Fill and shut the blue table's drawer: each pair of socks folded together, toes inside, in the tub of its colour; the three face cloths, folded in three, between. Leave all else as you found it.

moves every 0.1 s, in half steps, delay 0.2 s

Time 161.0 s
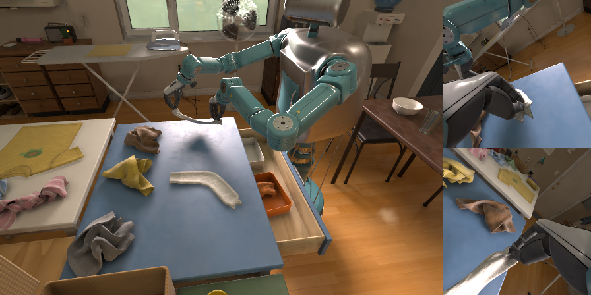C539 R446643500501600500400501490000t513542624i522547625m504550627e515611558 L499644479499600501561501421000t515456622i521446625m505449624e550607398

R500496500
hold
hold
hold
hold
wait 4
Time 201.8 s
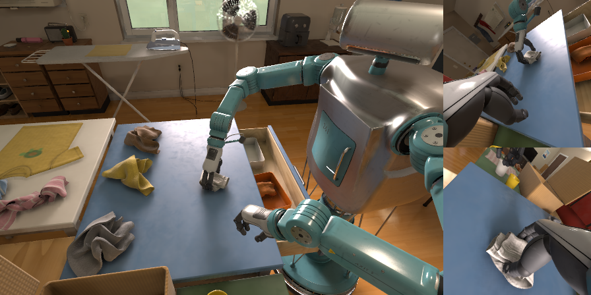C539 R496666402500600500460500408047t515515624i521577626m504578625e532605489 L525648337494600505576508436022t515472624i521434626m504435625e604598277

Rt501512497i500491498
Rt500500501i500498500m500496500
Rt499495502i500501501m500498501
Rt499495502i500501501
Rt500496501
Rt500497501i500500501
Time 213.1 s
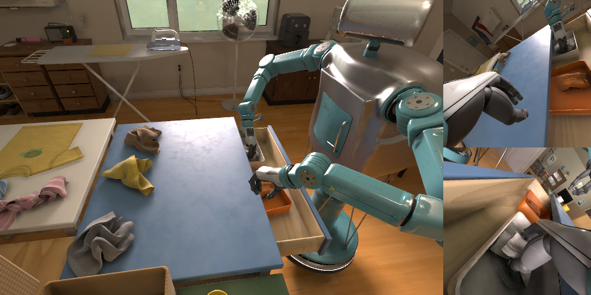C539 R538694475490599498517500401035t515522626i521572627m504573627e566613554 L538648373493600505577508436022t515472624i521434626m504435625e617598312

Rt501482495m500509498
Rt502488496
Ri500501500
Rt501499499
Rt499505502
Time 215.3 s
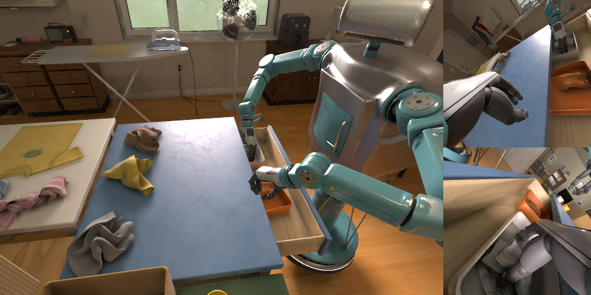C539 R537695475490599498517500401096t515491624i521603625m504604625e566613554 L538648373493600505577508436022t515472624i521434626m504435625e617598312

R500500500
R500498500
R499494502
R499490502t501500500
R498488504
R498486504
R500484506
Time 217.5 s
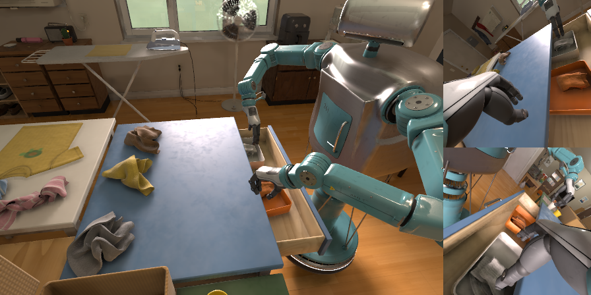C539 R541666477500600500517500401096t515491624i521603625m504604625e567600560 L538648373493600505577508436022t515472624i521434626m504435625e617598312

hold
R498500499t500501500m500499500
R494496498500504500500t500508500i500495500m500494500 L490500503500498500500t500504500i500496500m500496500
R485490494497510501500t500513500i500489500m500488500 L481500505501496503500
R471484486494518500500t500513500i500489500m500488500 L463500511503490503500
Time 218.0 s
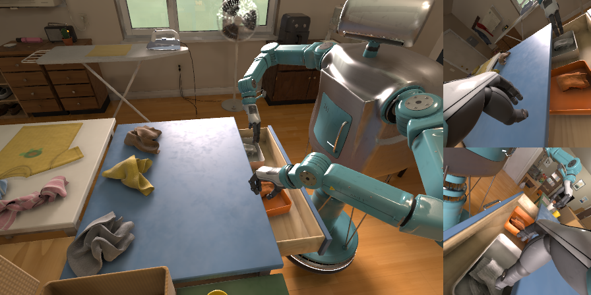C539 R541664476500600500517500401096t515492624i521603625m504603625e566600561 L538648373494600505577508436022t515472624i521434626m504435625e617598312

R461478480491526501500t500513500i500489500m500488500 L446502515502486505500
R453474477491528501500t500513500i500488500m500488500 L439502518502486505500
R451474476493530501500t500513500i500489500m500488500 L441502517502486505500
R450476475493530501500t500511500i500489500m500488500 L444502516504484506500
R450478473490530503500t500509500i500488500m500488500 L443504518504484506500
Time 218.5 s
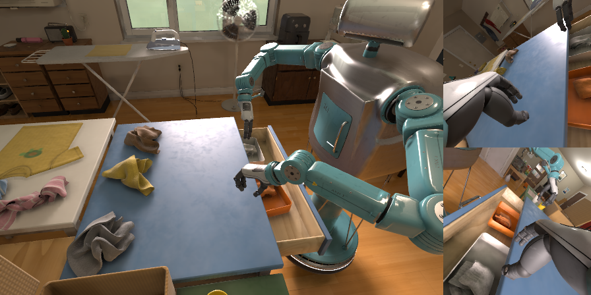C539 R531659472499600494497494400055t515513624i521583626m504583625e565599560 L525648377490599507582512444030t515476624i521431626m504431625e609602316

R449482473490530503500t500502500i500497500m500499500e484496485 L443504518502484505500
R447486472491530501500t501516497i500489498m500495499e480496481 L446502517502486505500
R447488472491530501500t500501500i500497500m500497500 L448502518503486508500
R447492472492530503500t500506499i500493499m500496499 L449504518503484508500
R445496471491530505500t501516495i500487497m500492498 L449502518501486507500
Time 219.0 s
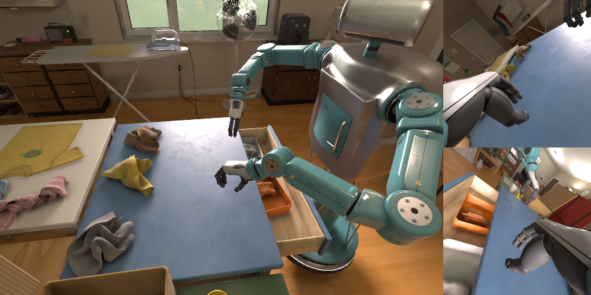C539 R517654464496599487469486406027t516528623i521569625m504572625e561599555 L510649381484598508589518457030t515476624i521431626m504431625e598608322

R444500469491530505500t499497501i500502501m500500501 L452504517501488507500
R442500468493530508500t499492502i500506501m500502501 L452504517501488507500
R440500467494530509500m500503501 L452506517501488507500
R441502465494530509500i500503500 L454504518501488507500
R439500464493528508500 L454506518501490507500e472508532
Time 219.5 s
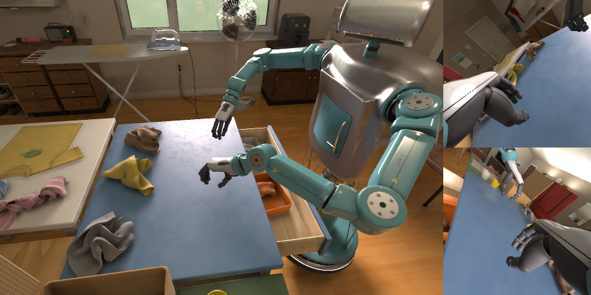C539 R502653456487598482446478419026t515527624i521568625m504569625e555602548 L497650386477597507592524469030t515476624i521430626m504431625e589612330

R437502464493528508500 L456506519501490507500e471506534
R435500463492530510500 L456506519501488507500
R434502460494530509500 L456506519501488507500
R432502460494530509500 L458506518501490507500
R432502460494530509500 L460506518501490507500
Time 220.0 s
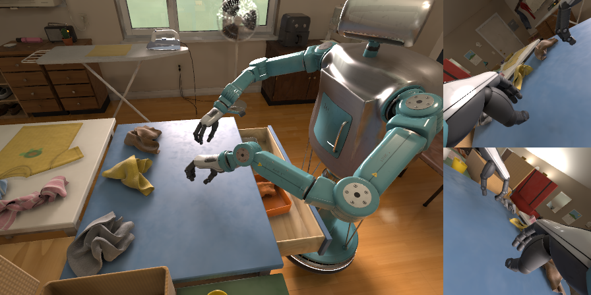C539 R484653446475595481428469438029t515525624i521569625m504569625e550610535 L484651391471596506593530479030t515476624i521430626m504431625e581615340

R430502459494530509500 L460506518501488507500
R429504458494530509500e487514410 L460506518501488507500
R431504457493528508500e490506407 L464508515501490507500
R449502466495522507500e495502427 L473506513500492506500
R469500481498514506500 L484502508500494504500
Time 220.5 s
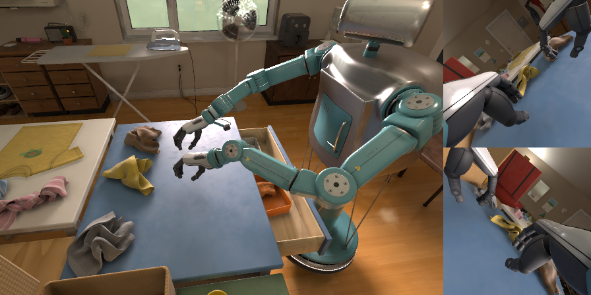C539 R465653435465592484417461461029t515525624i521569625m504569625e546616514 L473653396465594505593535488030t515476624i521430626m504431625e575618351

R484500491
R494500498499502502500 L497500501
hold
R500500500
hold
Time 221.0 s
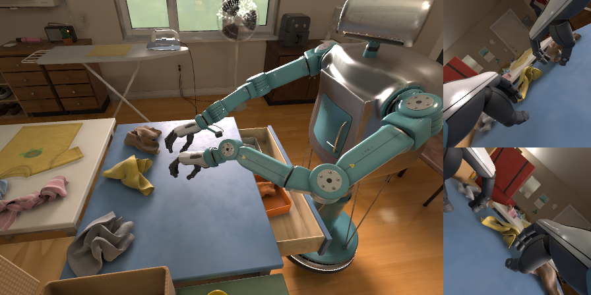C539 R459653431460591485415458469029t515525624i521569625m504569625e545616502 L470653397463593504592538492030t515476624i521430626m504431625e573619356

hold
L501500498
hold
L501500498
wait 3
B505501500
B517501501
B532501502
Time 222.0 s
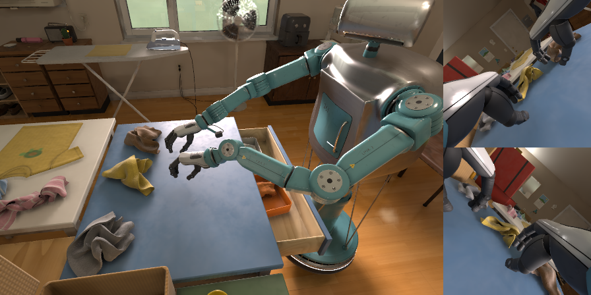C539 R459653431460591485415458469029t515525624i521569625m504569625e545616502 L470653397463593504592538492030t515476624i521430626m504431625e573619355

B541501502
B539501501
B527501501
B511501501
hold
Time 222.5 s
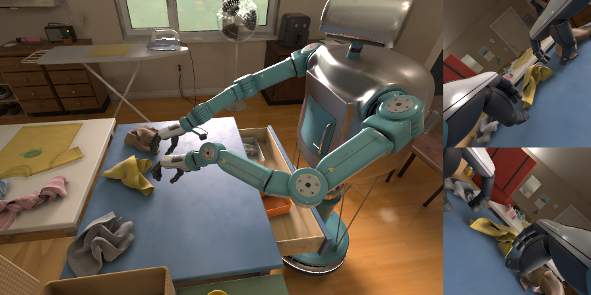C539 R442654427461591485415458469029t515525624i521569625m504569625e529616499 L454654393463593503592537492030t515476624i521430626m504431625e557619352

hold
hold
hold
hold
hold
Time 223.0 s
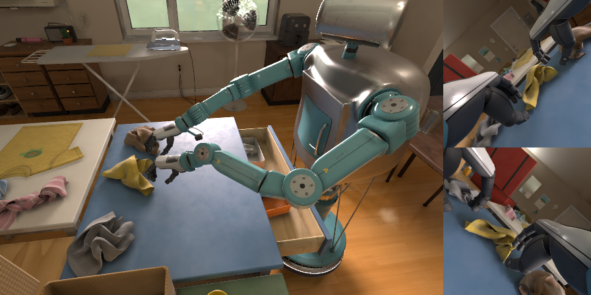C539 R440653426460591485415458468029t515525624i521569625m504569625e526616498 L452653392463593503592538492030t515476624i521430626m504431625e555619351

R494500500499498502500 L493502501499502497500
R484502498498498504500 L483506504500504496500
R470502494497494507500 L470512510499510491500
R460504492496492509500 L461516512498514488500
R464508494495492511500 L461516510497514486500
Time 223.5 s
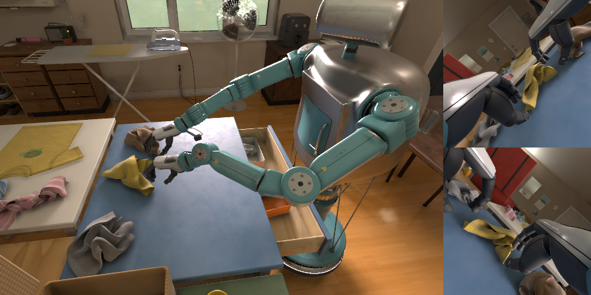C539 R439654426459590484416457468029t515525624i521569625m504569625e526616497 L450654392464593504593536491030t515476624i521430626m504431625e554618352

R476510495495492511500 L471516508498512488500
R488512497 L483516504499508493500
R496516498 L493518501
R499520497 L495520502
R499524497 L495522502
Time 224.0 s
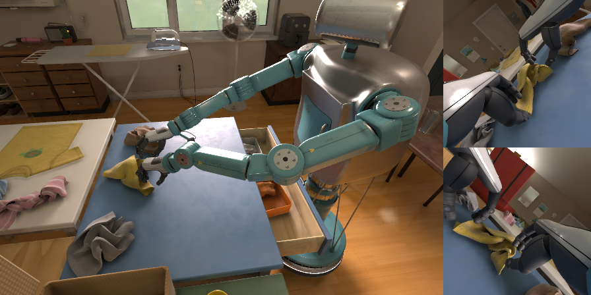C539 R431655424454586479422449464029t515525624i521569625m504569625e526615490 L442659395474597505594526480030t515476624i521430626m504431625e546610365

R497528501 L497524501
R498530499 L498522499
R499524497 L498516499
R501516498 L499510502
hold
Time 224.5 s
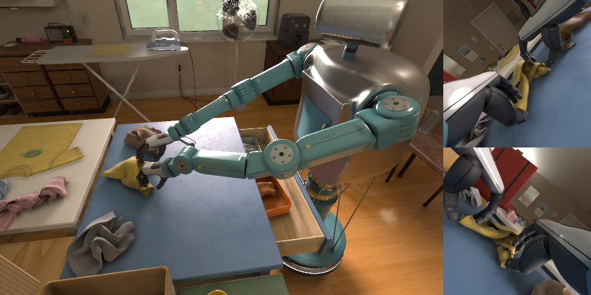C539 R430662424453586479422449464029t515525624i521569625m504569625e528617486 L441664395475597505594526480030t515476624i521430626m504431625e545611370

hold
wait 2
Rt500505500i500496500m500495500 Lt500495500i500507500m500505500
hold
Ri500496500m500495500 Lt500495500i500507500m500506500
Rt500504500i500496500m500495500 Lt500496500i500507500m500506500
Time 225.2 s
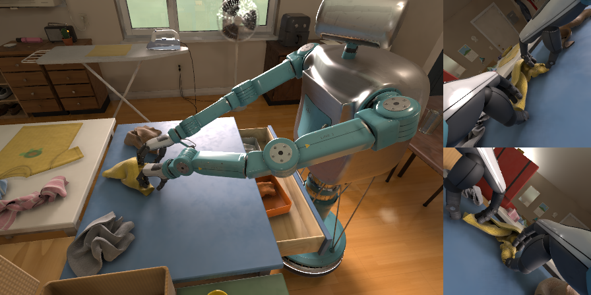C539 R430664424453586479422449464026t515527624i521568625m504568625e528617484 L441666395475597505594526480028t515475624i521432626m504432626e545611372

Ri500495500m500495500 Lt500496500i500507499m500506499
Rt500503500i500495500m500495500 Lt500496500i500507499m500506499
Rt500504500i500495500m500495500 Lt500496500i500506500m500505500
Rt500504500i500495500m500495500 Lt500496500i500505500m500504500
Rt500504500i500495500m500495500 Lt500495500i500506499m500505500
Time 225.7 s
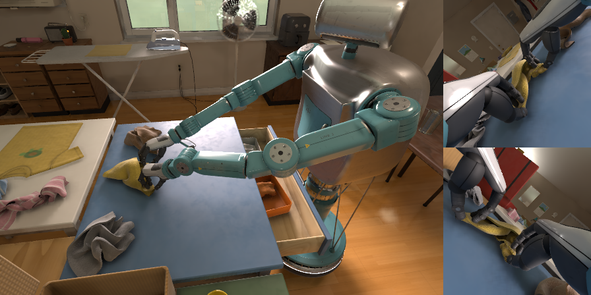C539 R430664424453586479422449464013t515532624i521561625m504560625e528617484 L441666395475597505594526480010t515468624i521443625m504442625e545611372

Rt500504500i500494500m500495500 Lt500495500i500507499m500505500
R500502500t500505500i500493500m500495500 Lt500494500i500506499m500505500
Rt500505500i500492499m500495500 Lt500493500i500506499m500506500
Rt500506500i500491498m500494500 Lt500492499m500506499
Rt501509499i499494498 Lt501489496i499507497m500504498
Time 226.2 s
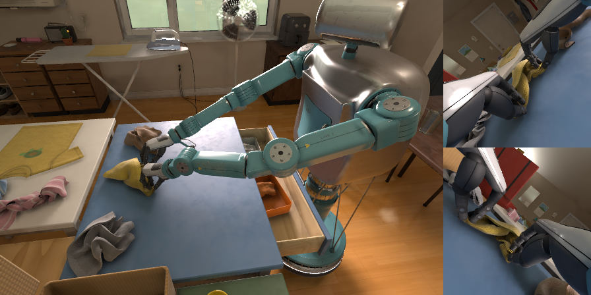C539 R430664424453586479422449464002t515537625i521556627m504552626e528617484 L441665395474597505594526480001t515464625i522448626m504448626e545611372

Rt502519494i498486495m501494497 Lt503473489i497517493m501508495
Rt504534484i497477489m501489493 Lt505461480i496525487m501513492
Rt506545475i496470483m501485490 Lt506462478i496525485m501513492
Ri496471484 Lt507465479
Rt506543476
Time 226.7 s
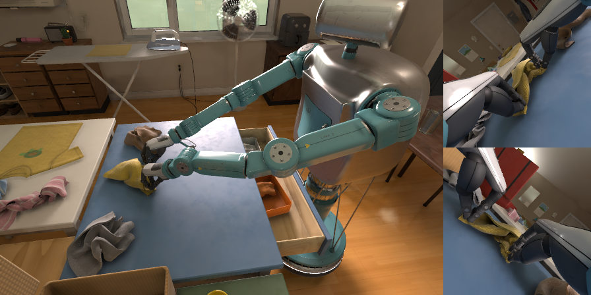C539 R430664424453586479422449464000t514537626i521551626m505548626e528617484 L441666395475597505594526480000t514455623i521453625m505453624e545611372

Lt507467480i496524486
hold
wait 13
L499502502
hold
hold
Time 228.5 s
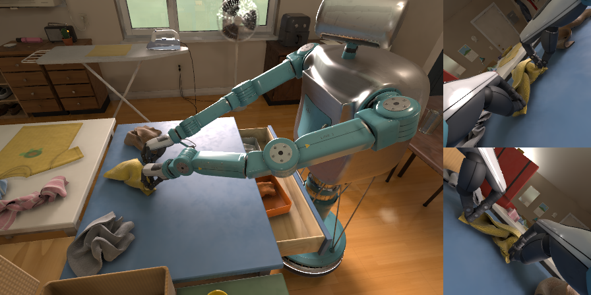C539 R430664424453586479422449464000t513540625i521545624m505548625e528617484 L441666395475597505594526480000t513453623i521454624m505452625e545611372

hold
R500500500 L500496500t506471483i497520488m500509494
R500498500 L502490501t504490494i499505496m500497498
R500496500 L505480498t502512501i500486501m499486500
R502494501 L508472497t501521502i501482501m498483501
R506492502 L512468496t501520503
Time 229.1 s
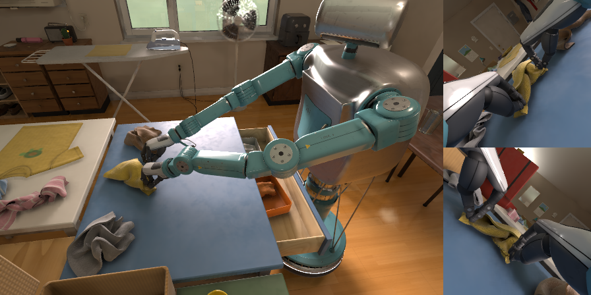C539 R430664424453586479422449464000t513540625i521545624m505548625e528617484 L442664395475597505594526480000t514453622i522450625m506449624e545611371

R509494506 L517470496i499491500
R515492506502500496500 L522472494499502497500m500497500
R525492508504500491500 L528472490499504493500
R540494512505498487500 L534472486499506493500e513488451
R553496517505498487500e498502564 L541474484499506493500
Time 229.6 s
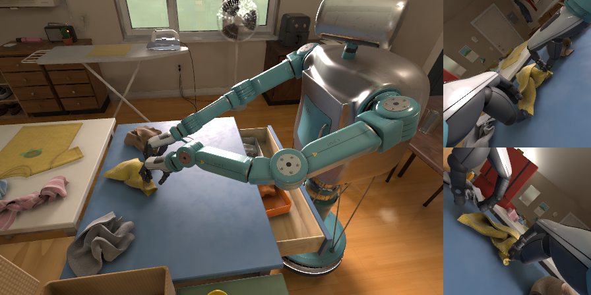C539 R433662425455587479421451464000t513540625i521545624m505548625e528618489 L446656394476597505595525479025t515473624i521433625m504433625e547611361

R560496518507500488500e499502562 L545478484499504491500
R558498517507500488500 L545484484499504491500
R554498515505500487500 L543490485499504493500
R550498514505500487500 L540494486499506493500
R549498513505500487500 L540496486499506493500
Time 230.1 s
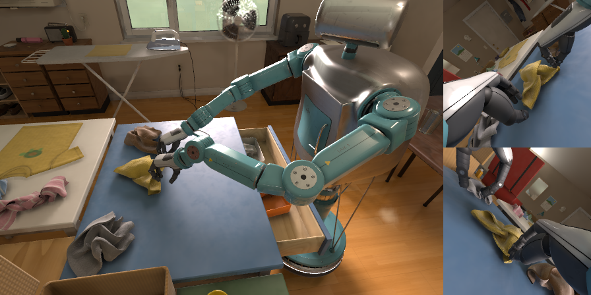C539 R448661429465592484416462461000t513540625i521545624m505548625e528619504 L457651390482598504595518474026t515474625i521433625m504432625e552610348

R549500511505500487500 L540496486499506493500
R549500511506500485500 L541496489498506495500
R549500513506500485500 L541498489498506495500
R549498511507500488500 L541500489500506494500
R547500511506500490500e501492520 L539500490500506494500
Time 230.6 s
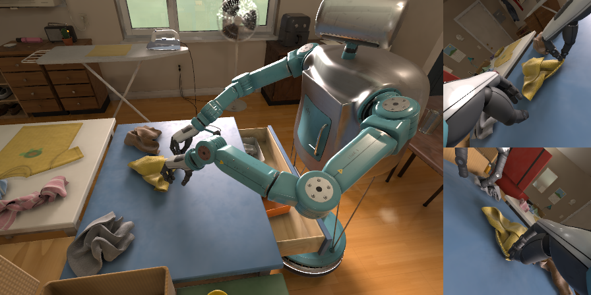C539 R462661433476597489412474460000t513540625i521545624m505548625e529620512 L468649386487599503594513469026t515474625i521433625m504432625e558610339

R536500508504500491500 L529498492500504496500
R519500506503500493500 L517498494499502497500
R510500502 L507500499
R503500499
hold
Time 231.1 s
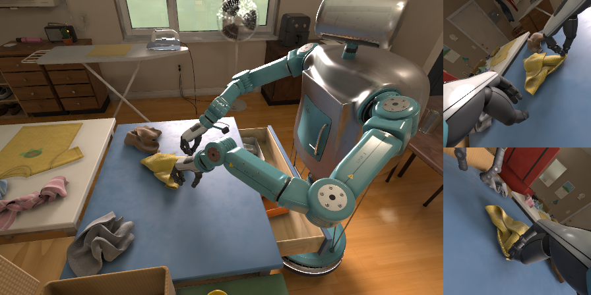C539 R471661435484598493411482459000t513541625i521545624m505548625e529619516 L476649384491600503593509466026t515474625i521433625m504432625e562609333

L500500500
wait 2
R497488497499500502500 L502498494500502500500
R492474493498500504500 L506496490501504503500
R486452486497500507500 L514492482503508508500
R483432482494500510500 L519490475506512511500
R484422481493500512500 L520486472507514514500
